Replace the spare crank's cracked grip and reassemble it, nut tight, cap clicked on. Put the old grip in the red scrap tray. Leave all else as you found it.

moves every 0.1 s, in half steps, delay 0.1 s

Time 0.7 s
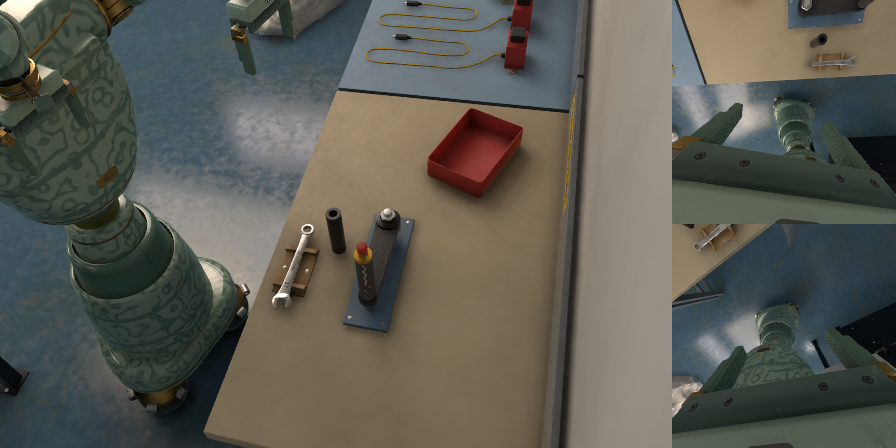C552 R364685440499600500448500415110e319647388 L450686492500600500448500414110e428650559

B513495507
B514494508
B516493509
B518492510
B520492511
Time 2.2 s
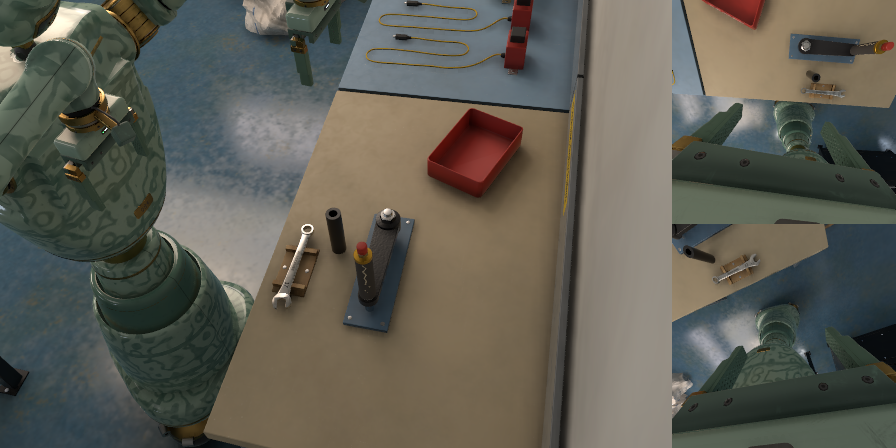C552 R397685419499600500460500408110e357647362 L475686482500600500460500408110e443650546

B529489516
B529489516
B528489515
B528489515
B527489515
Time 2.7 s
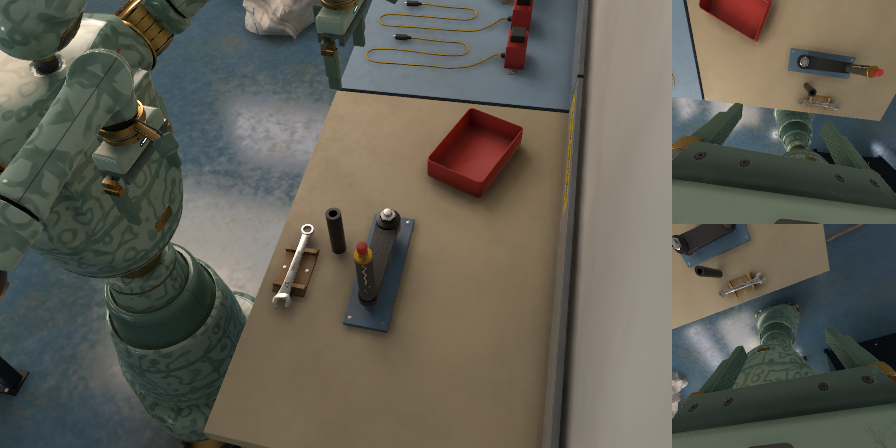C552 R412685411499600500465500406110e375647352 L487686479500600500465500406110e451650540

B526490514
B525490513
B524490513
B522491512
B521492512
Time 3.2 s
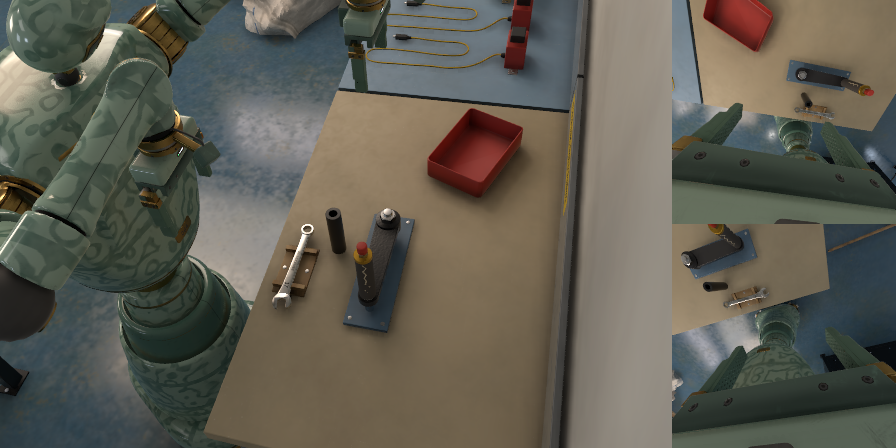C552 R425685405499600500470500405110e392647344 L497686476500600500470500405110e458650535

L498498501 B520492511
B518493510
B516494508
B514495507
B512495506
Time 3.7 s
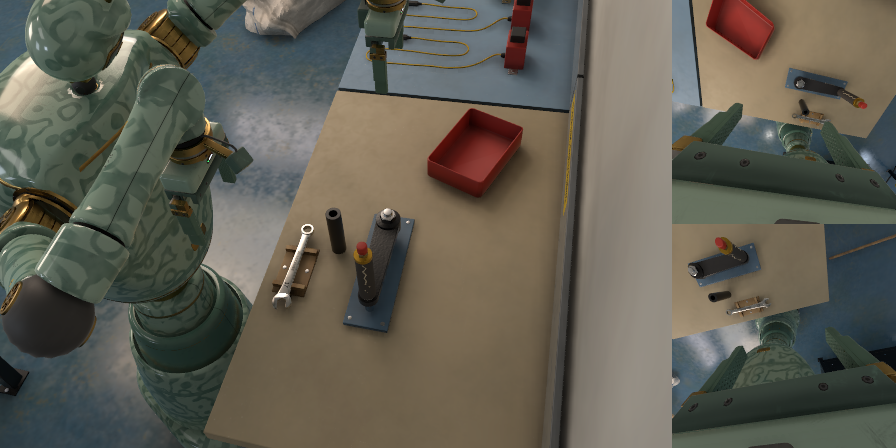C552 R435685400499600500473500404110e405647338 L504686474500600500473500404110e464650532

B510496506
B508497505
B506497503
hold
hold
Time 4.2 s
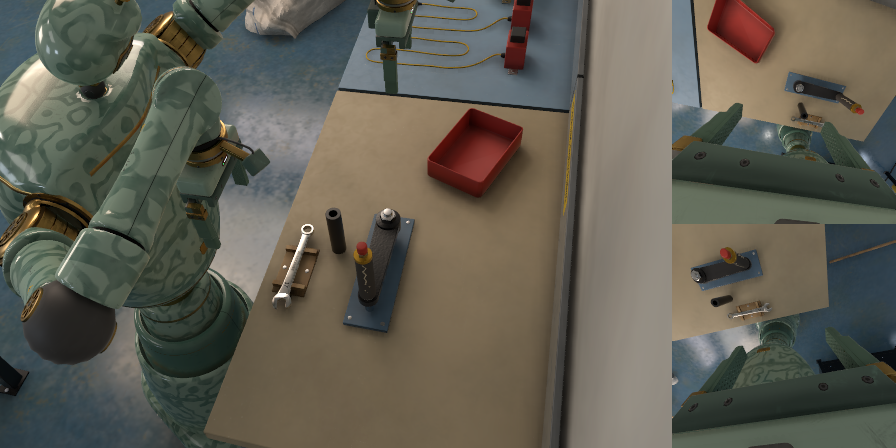C552 R440685399499600500475500403110e412647336 L508686474500600500475500403110e467650531

hold
hold
hold
hold
hold
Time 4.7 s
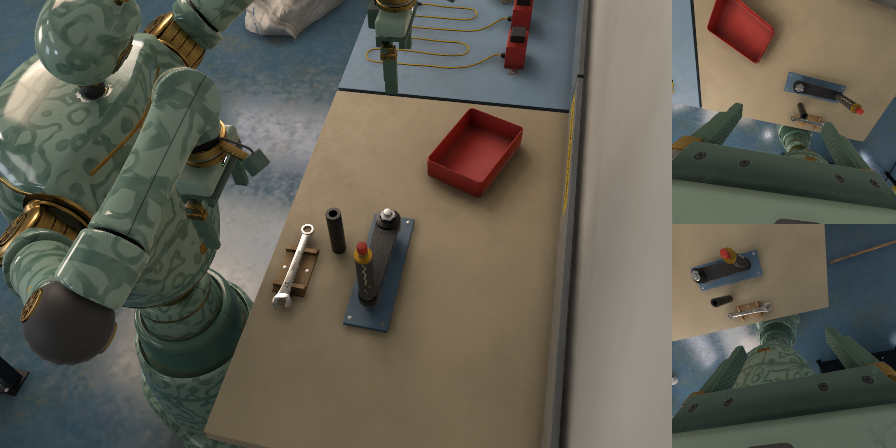C552 R440685399499600500475500403110e412647335 L508686474500600500475500403110e467650531

hold
R510508504500514500496 L498512494497512493497
R523518510500526500492 L497526486497524486493
R531522513500534500500 L497534482495530483500
R533524512500538500496 L495534478492534482496
R533524512500538500500 L493534477490534480500
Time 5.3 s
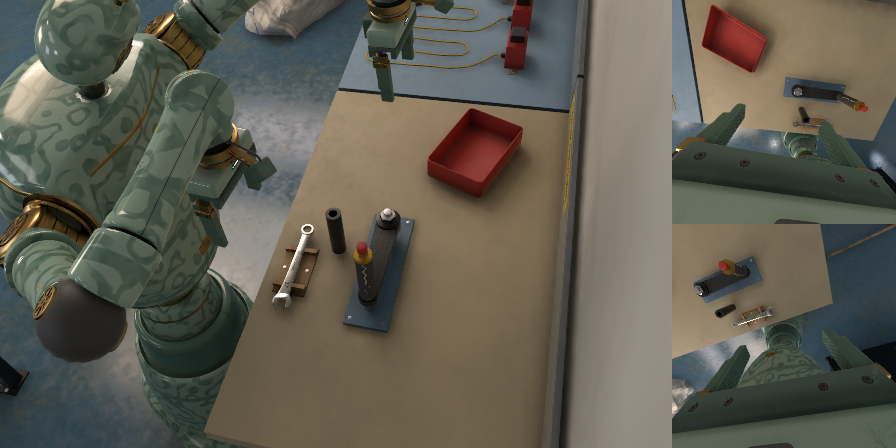C552 R444688400499600500460499408102e415649337 L507690471508600497461501408103e468654534

R531524513500536500495 L493534477489534483496
R534524514501538497500 L493534479489534483500
R536526513501538497496 L493534477487534484496
R533524512500538500500 L493534477485534485500
R533524512500538500496 L493534477485534485497
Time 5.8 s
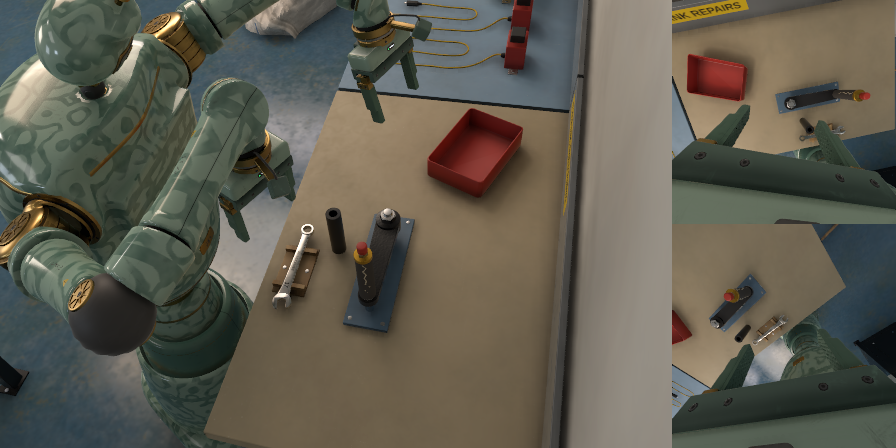C552 R453695403500600500431500428089e422653341 L505699465521596482435501424091e470667540

R533524512500538500500 L490534476484534487500
R533524512500538500495 L489534474484534487496
R533524512499536498500 L489534474482534488500
R533524512501536497496 L489534474481534491496
R532524515502538499500 L488534477481534491500
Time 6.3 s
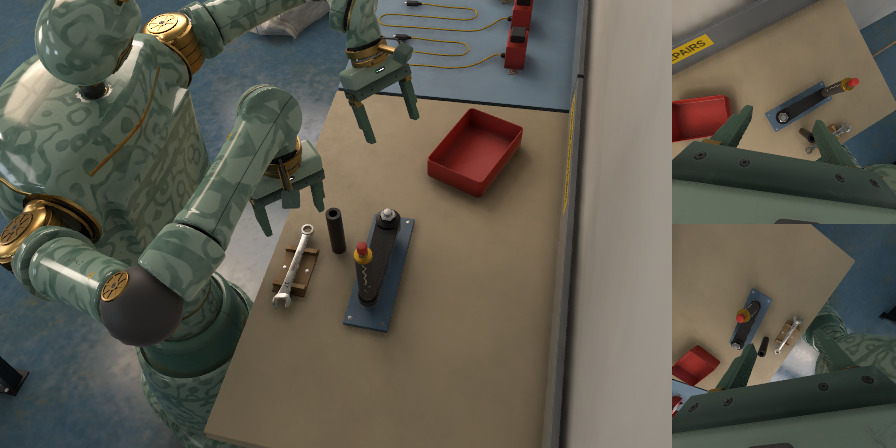C552 R462701406499600500410499456080e428657345 L503708458524589462415501448084e469681546

R533524512500538500496 L488532475481536491496
R533524512500538500500 L488532475480536493500
R533524512499538498495 L486532476479534496496
R534526514499538498500 L484532476479534496500
R533524512499538498496 L484532476479534496496
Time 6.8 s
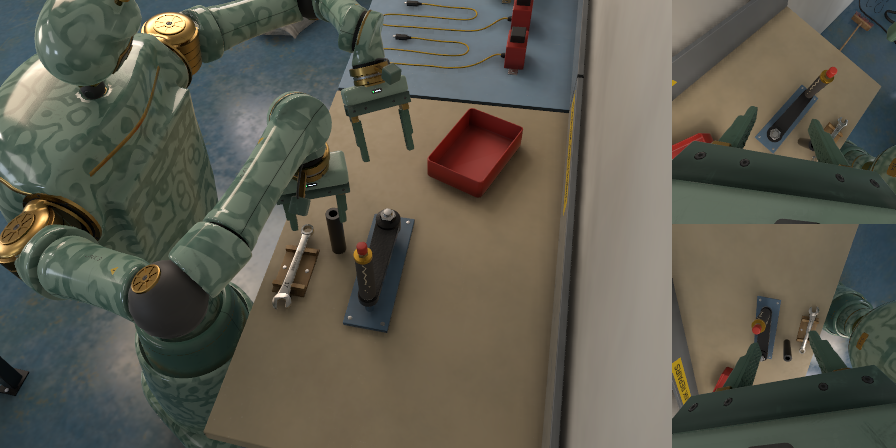C552 R472708410499600500401499489067e433661350 L500717452514579440403500477072e467694549

R533524512502538499500 L485532478478534498500
R533524512502538499496 L484532476478534498496
R533524512500536500500 L483534475478534500500
R531522513500536500497 L482542473479534502500
R528520510499532498500e514522518 L483566468482530503500
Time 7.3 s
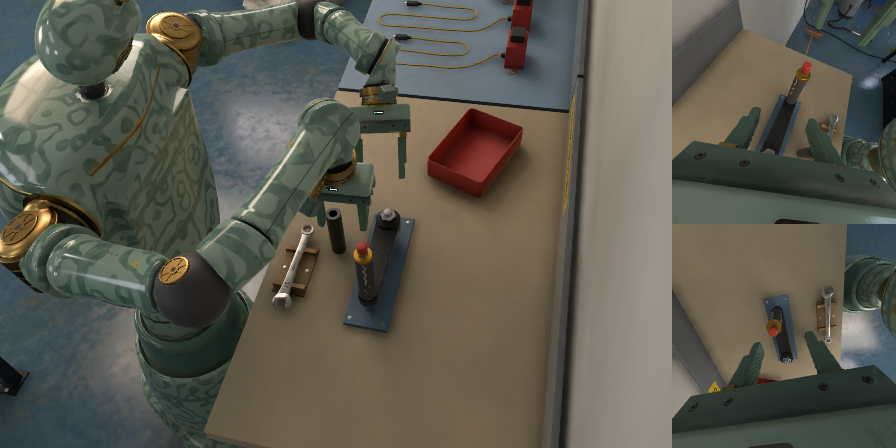C552 R481715413499600500403499524059e438666356 L496726446493566425400500509064e465706548

R523518508499526498500e513524516 L481588465486524502500
R513510505500514500500e509516511 L484588466
Re502502504 L489572474497504499497
L494544485500502500497
hold
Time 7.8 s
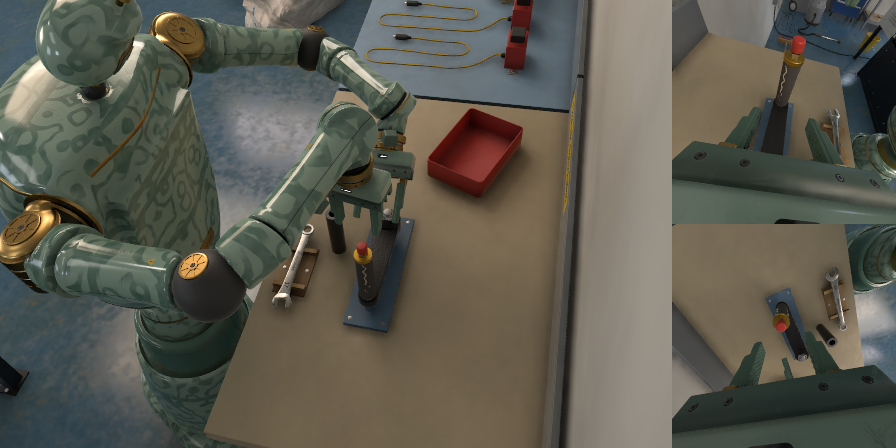C552 R486719415499600500409499541056e441670360 L492746438479557421403500526061e463721541

L500502500
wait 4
L498498501
hold
R497498499 L498498501
hold
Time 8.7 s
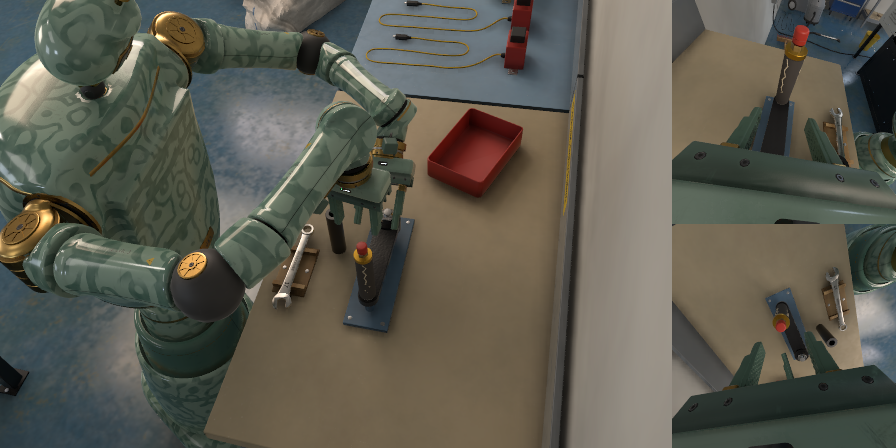C552 R486718415500600500409500541056e441670359 L492748437479557421403500526061e463721540

hold
hold
R501524497500502500491
R503550492501502497488
R503558490
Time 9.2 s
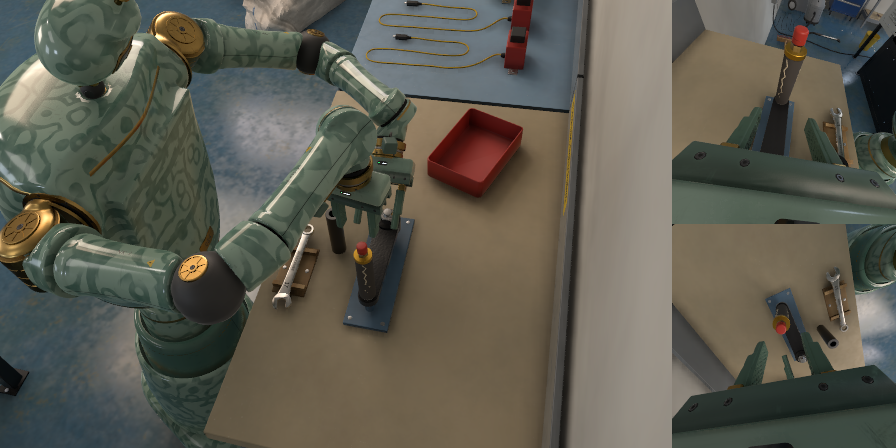C552 R486722414500600500409500542044e441671359 L492747437479557421403500526061e463721540

R501552493
R501544497
R500536500 L498498501
R498522501
hold
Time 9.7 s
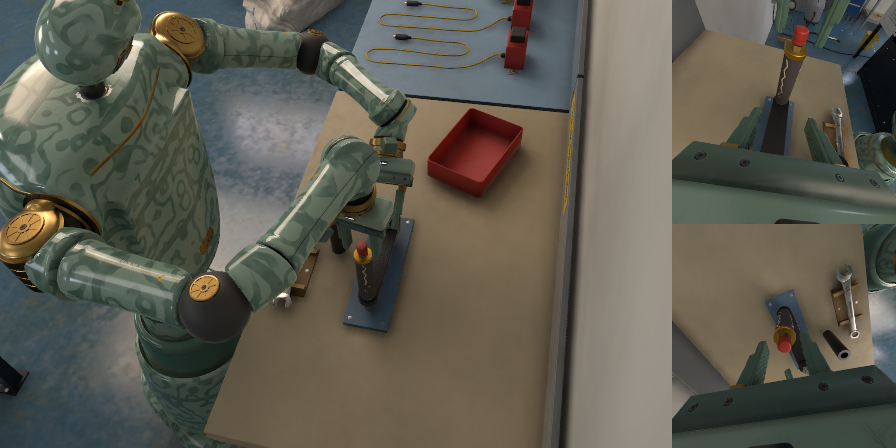C552 R486734413501600500409500542044e441679357 L492747437479557421403500526061e463721540

hold
R498498501500500500460
R498498501500500500460
R500500500500500500461
hold
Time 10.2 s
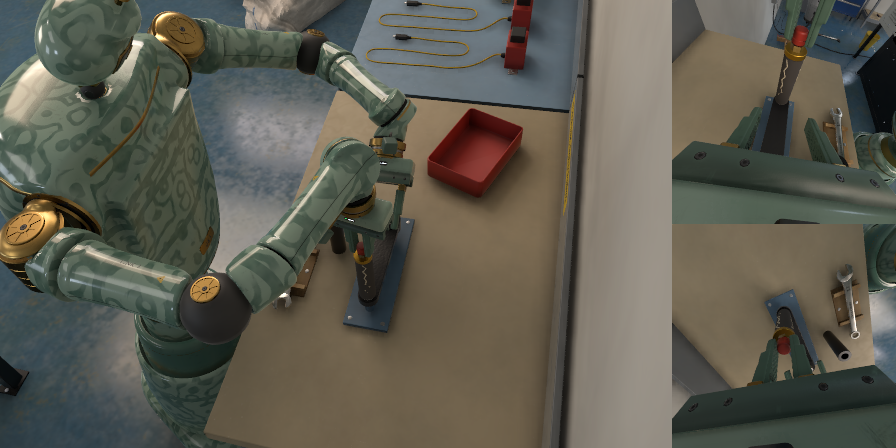C552 R486734413501600500409500542018e441680357 L492747437479557421403500526061e463721540

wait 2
R500486500
R499472498
R495460489500508500500
R491464478500516500500
R485484463501526502500
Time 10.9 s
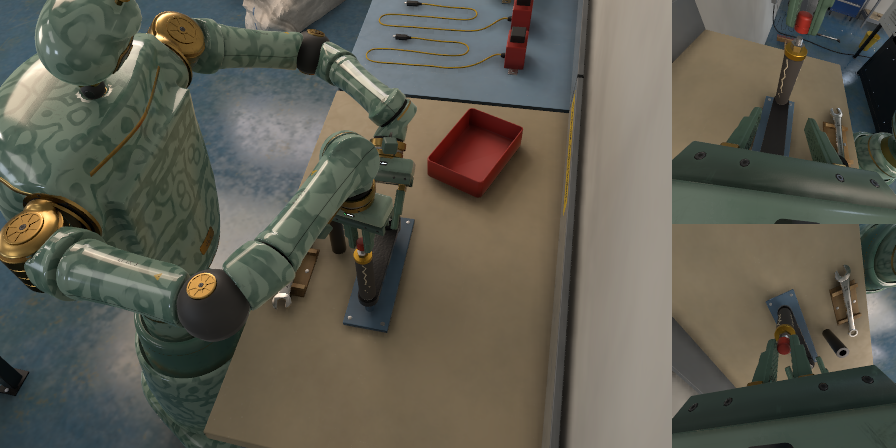C552 R486730412501600500410501544018e441677356 L492747437479557421403500526061e463721540

R483504453501532502500
R483514449500536500500
R483514449498538501500
R483514449498538501500
R483516449500538500500
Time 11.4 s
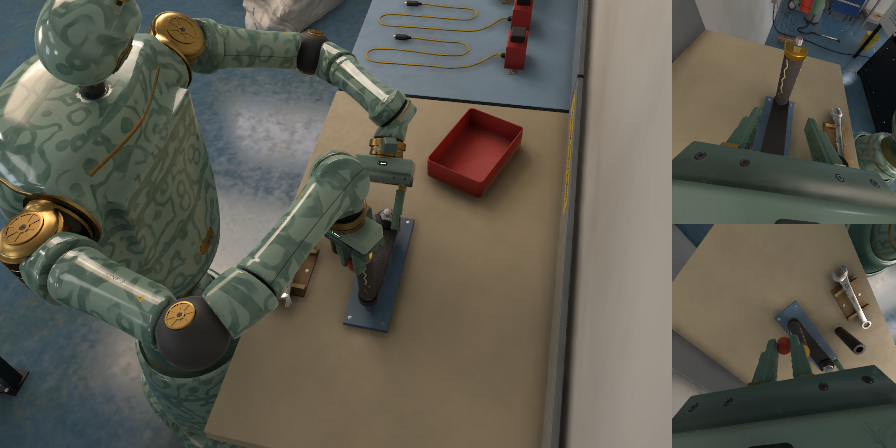C552 R482730401500600500426500568018e435678346 L492747437479557421403500526061e463721540

R482516447500538500500
R482514447500536500500
R483514449500536500500
R483518449501538502500e468524465
R483530449501538502500
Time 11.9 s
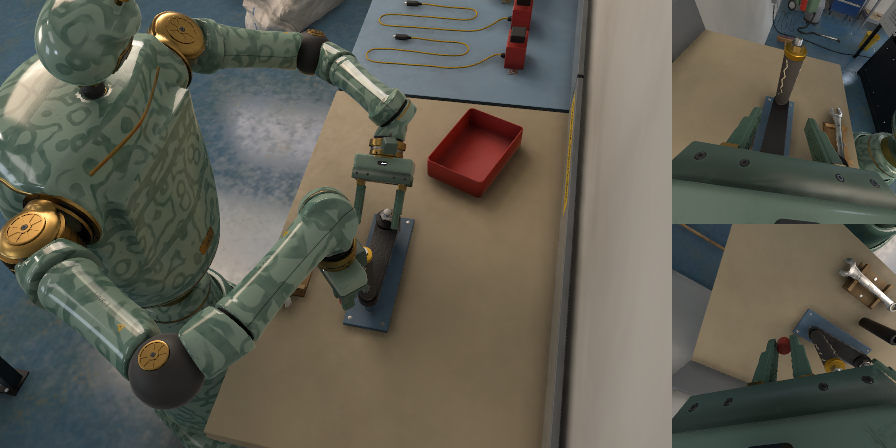C552 R477734387501600500453500589018e427682336 L492747437479557421403500526061e463721540

R484544450500536500500
R486570460498528501500
R490592471500520500500
R496606484500510500500
R498606494499504498500
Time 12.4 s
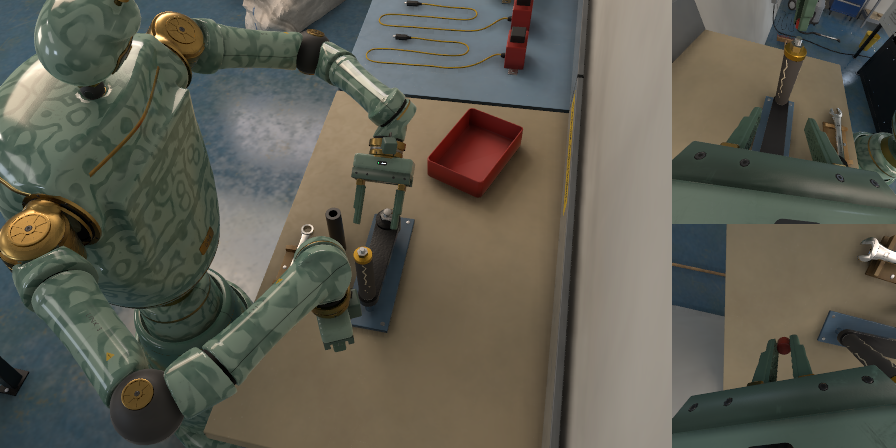C552 R474749376500600500480500598018e420693329 L492747437479557421403500526061e463721540

R500608500
R501604502
R499596503
R500580500
R500556500
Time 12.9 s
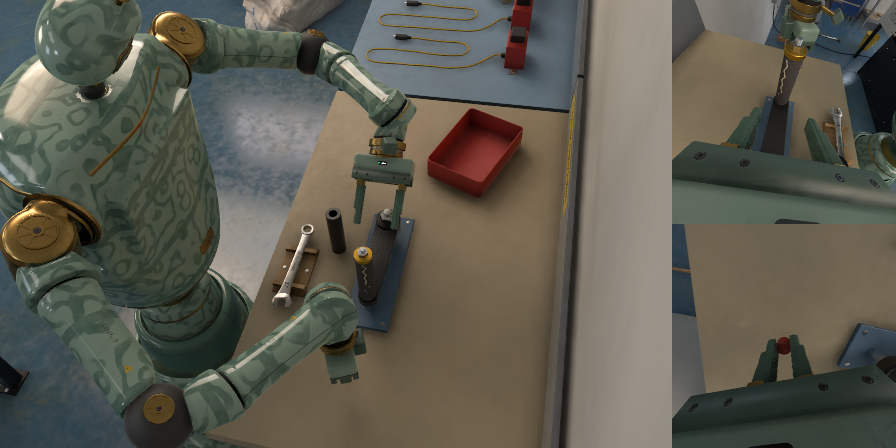C552 R473777375500600500482500598018e419707332 L492747437479557421403500526061e463721540

R500538500500500500500
R500518500
R498506501
hold
hold
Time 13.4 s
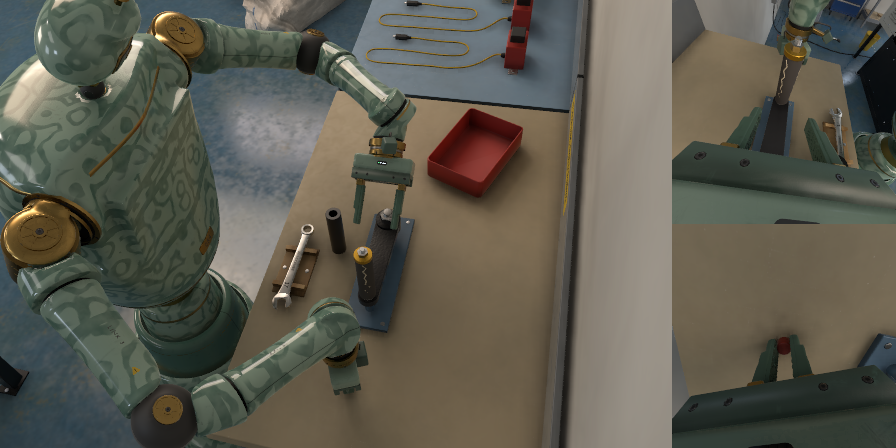C552 R474785375500600500482500598018e418712333 L492747437479557421403500526061e463721540

R498502501500500500524
hold
hold
hold
R500478500500502500500
R498438501500506500500
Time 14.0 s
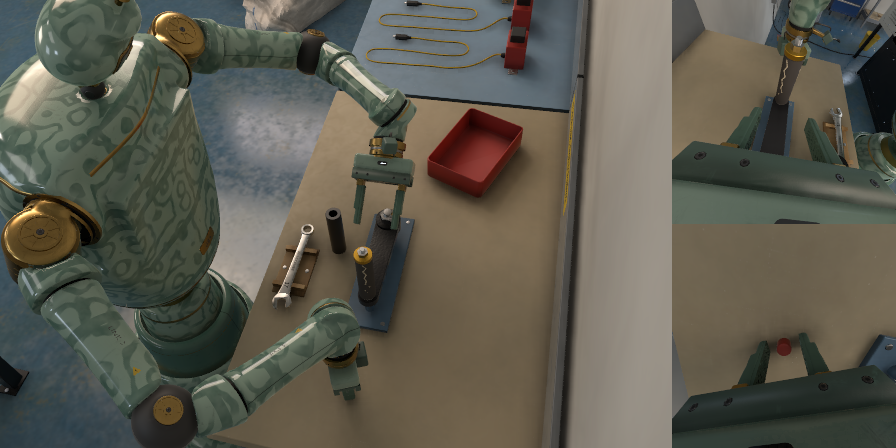C552 R473786375500600500482500598042e418712333 L492747437479557421403500526061e463721540

R498404501500516500500
R498388501500528500500
R498382501501536502500
R498380501501538502500
R500386506501540502500
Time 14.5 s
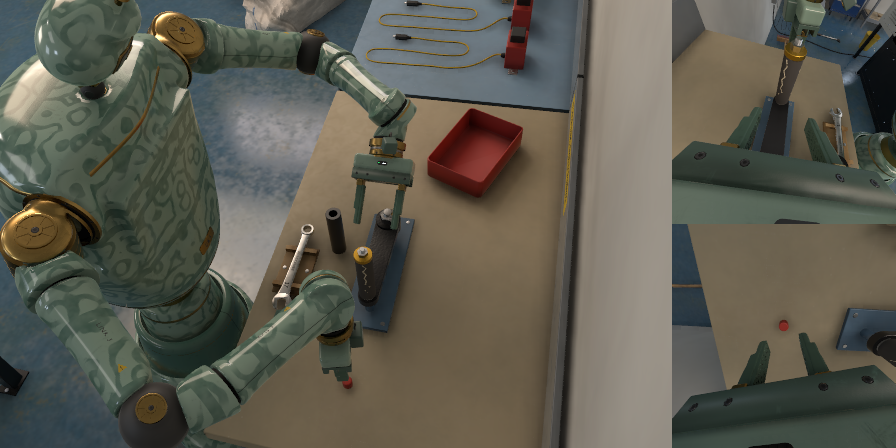C552 R473763375501600500500500600042e418701330 L492747437479557421403500526061e463721540

R504394516500542500500
R509408533500540500500
R513424549501540502500
R518440566501540502500
R523456583501540502500
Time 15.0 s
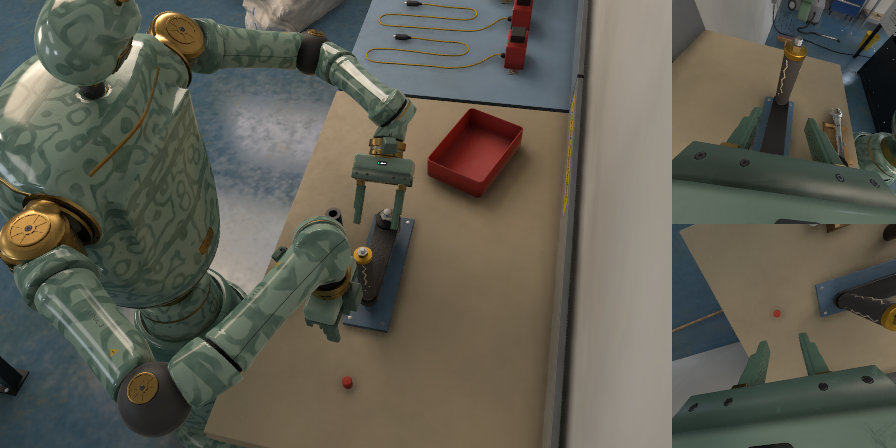C552 R476737381500600500536500593042e424689332 L492747437479557421403500526061e463721540

R528468594500540500500e560498573
R532476604500540500500
R531482602500536500500
R525486587500530500500
R517490558502546499500
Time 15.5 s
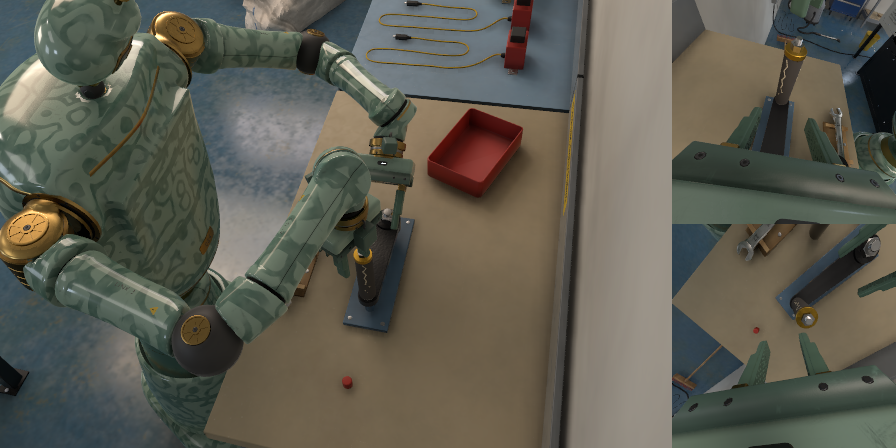C552 R484729406500600500567500574042e439687352 L492747437479557421403500526061e463721540

R506496526502578499500
R502500504500600500500e502510506
R499500498500608500500e500502500
R500498500500612500500e499496498
R498498501500610500500
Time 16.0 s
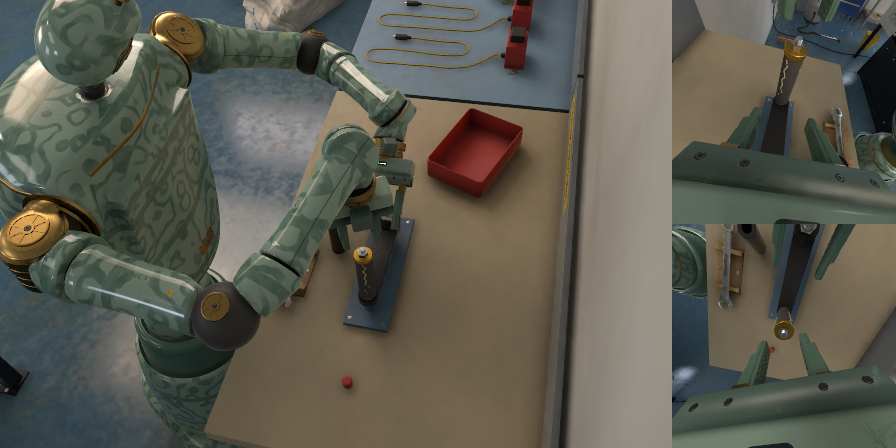C552 R486728413500600500599500513042e442688359 L492747437479557421403500526061e463721540

R497500499500586500500e499502498
R497500499500544500500
R500498500
hold
hold
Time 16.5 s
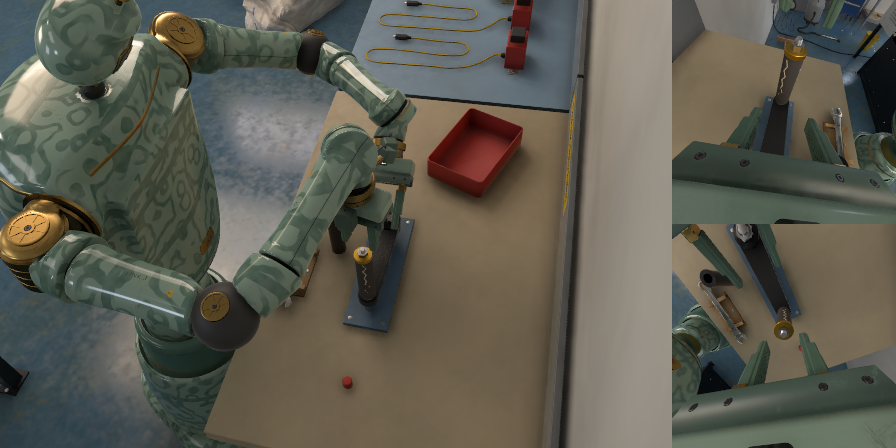C552 R486728413500600500589500455042e443688359 L492747437479557421403500526061e463721540

hold
R497506499502510499497
R498512501502522499494
R500516500500528500500
R501516502500530500497
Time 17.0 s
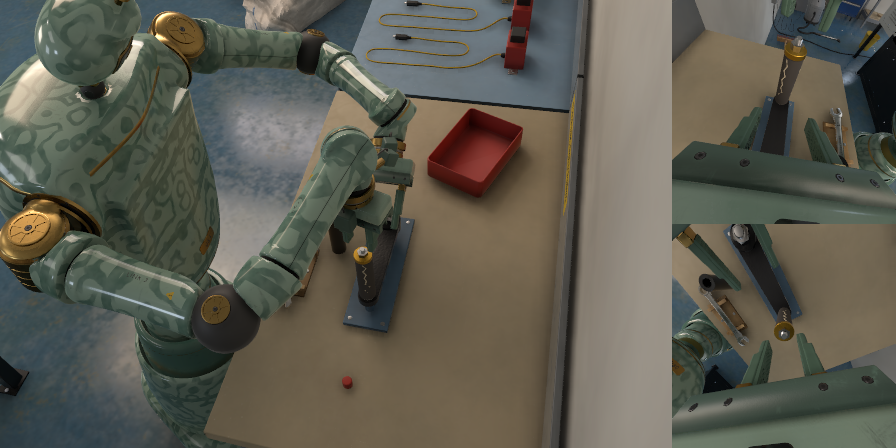C552 R486729413500600500586500448036e442690358 L492747437479557421403500526061e463721540

R501516502500528500500
R500518500500526500500
R498524501500516500500
R498526501500508500500
R498518501
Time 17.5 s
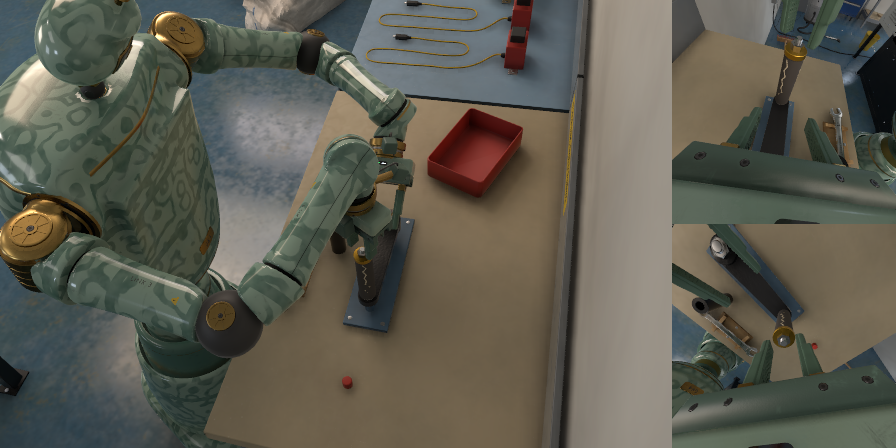C552 R486734413500600500572500430033e442695359 L492747437479557421403500526061e463721540

hold
hold
R499498498500500500467
hold
hold
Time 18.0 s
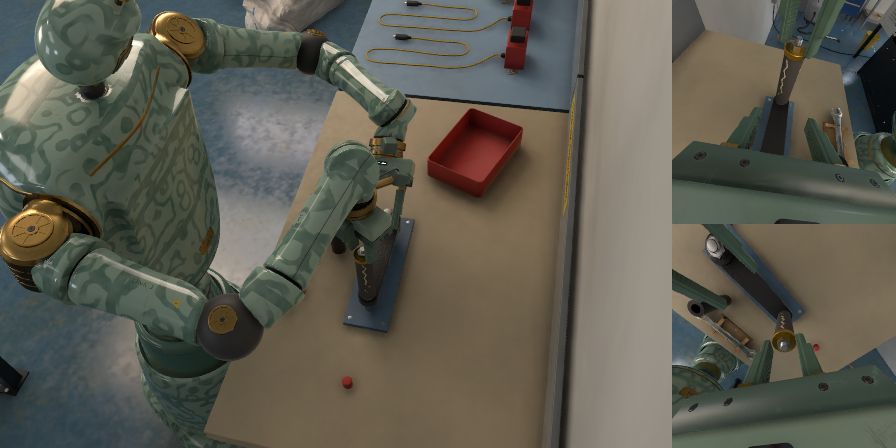C552 R486737413500600500571500429024e442696359 L492747437479557421403500526061e463721540

hold
R500498500500494500500
R500498500500470500500
R500498500500444500500
R500498500499432498500
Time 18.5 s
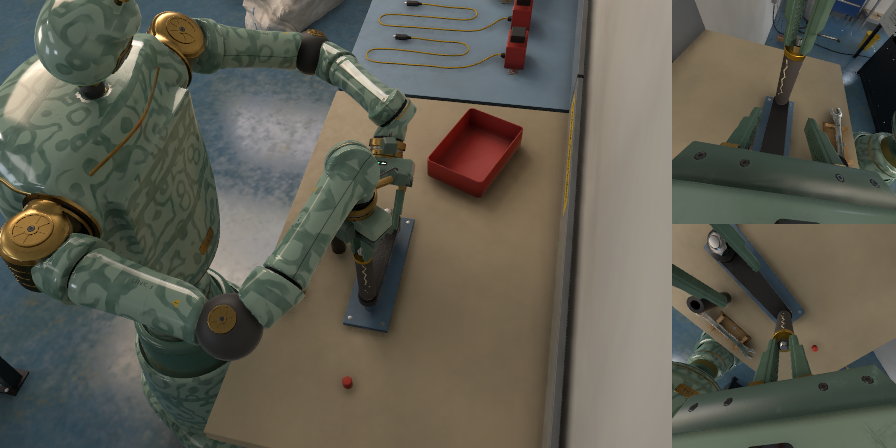C552 R486737413500600500577500436016e442696359 L492747437479557421403500526061e463721540

R500498500499434498500
R500498500500458500500
R500498500500484500500
hold
hold
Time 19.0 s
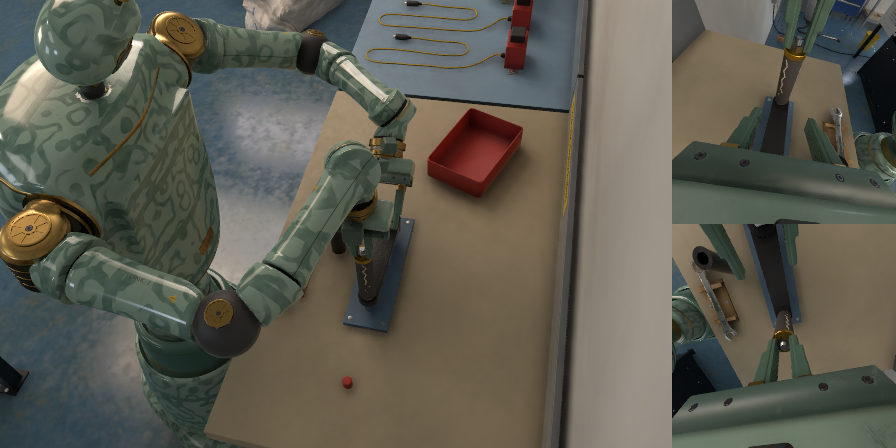C552 R486737413500600500597500474016e442692358 L492747437479557421403500526061e463721540

R500498500499454498500
R500498500499408498500
R500498500499386498500
R500498500499386498500
R500498500499386498500
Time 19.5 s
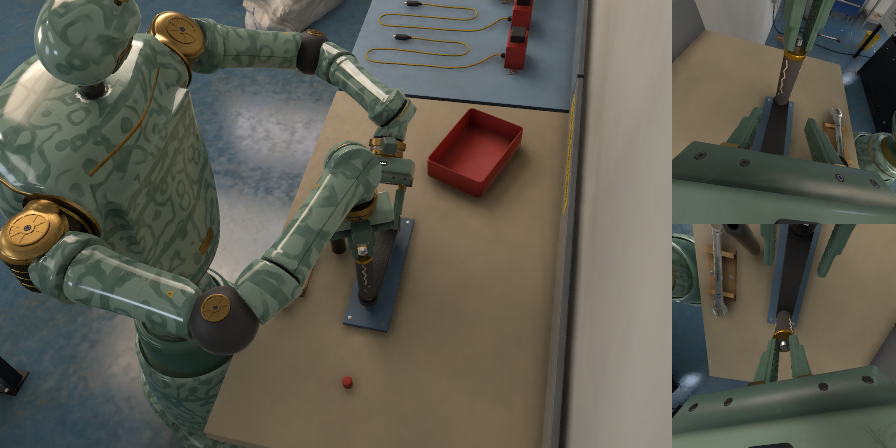C552 R486736413500600500596500526016e442688358 L492747437479557421403500526061e463721540

R500498500499388498500e499482498
R500498500499386498500
R500498500499384498500
R500498500501386497500
R500498500501386497500
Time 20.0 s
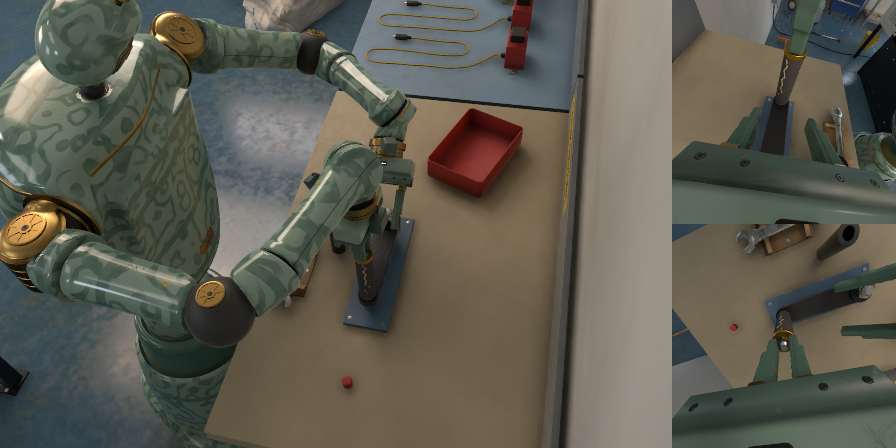C552 R486736413499600500526500597016e442682357 L492747437479557421403500526061e463721540

R500498500499386498500
R500498500499386498500
R500498500499386498500
R500498500499388498500
R500498500499386498500
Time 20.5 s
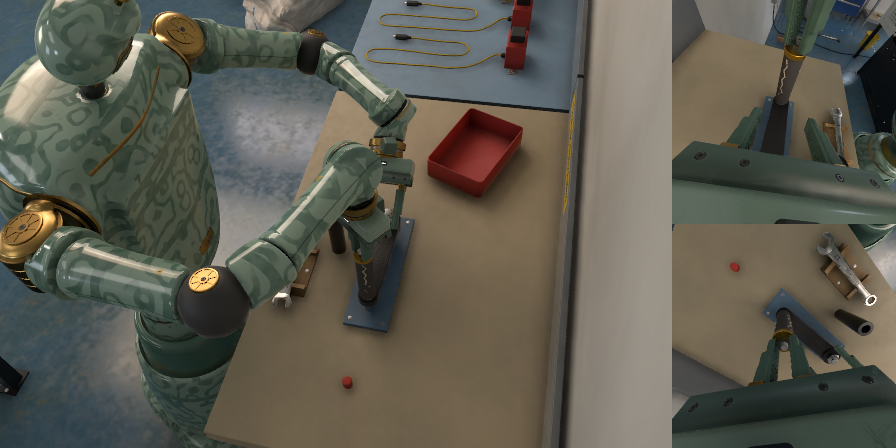C552 R486736413499600500430499571016e442676358 L492747437479557421403500526061e463721540

R500498500499384498500
R500498500499386498500
R500498500499388498500e497492499
R500498500499386498500
R500498500499384498500
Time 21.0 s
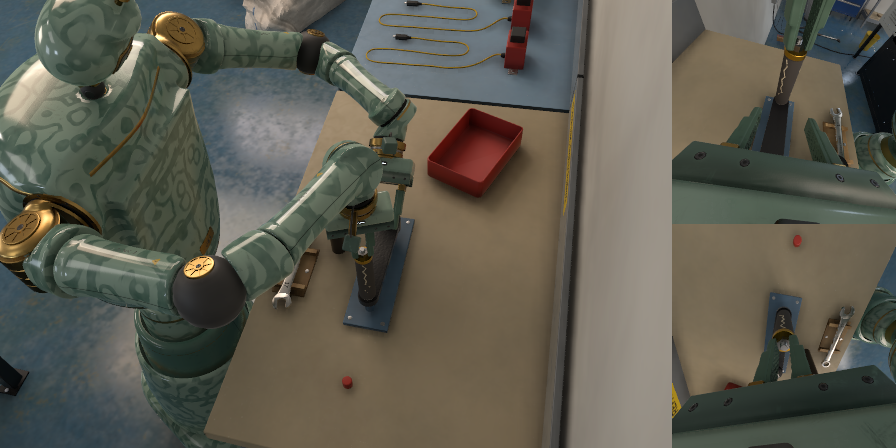C552 R486736413499600500403499476016e441672358 L492747437479557421403500526061e463721540

R500498500499386498500
R500498500499386498500
R500498500499384498500
R500498500499394498510
R500498500499432498509
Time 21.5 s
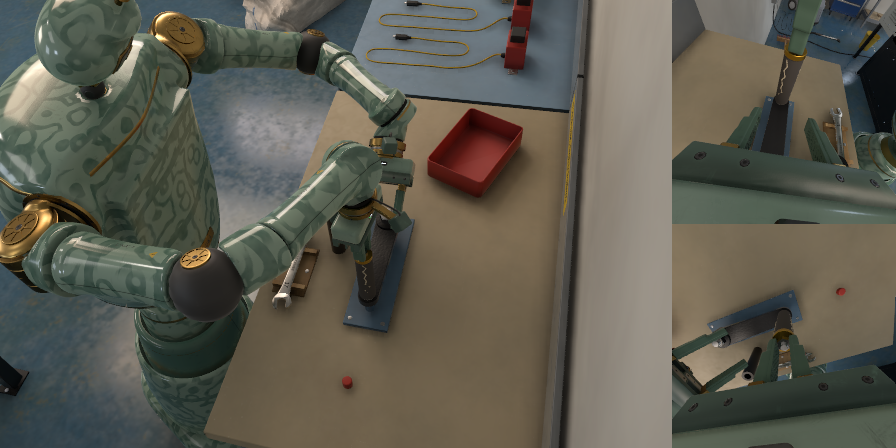C552 R486736413500600500472500404016e441669359 L492747437479557421403500526061e463721540

hold
R500498500500496500500
R500498500500508500500
R498500501500546500500
R498500501500586500500
